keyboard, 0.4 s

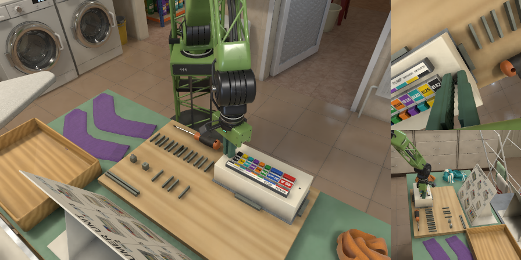R 84 629 600, 0 100 0, -61 0 79, 8. Base. Camera 720, -2 66 75, 100 3 0

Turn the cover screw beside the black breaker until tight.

> a1 r1 w3 e36 x8
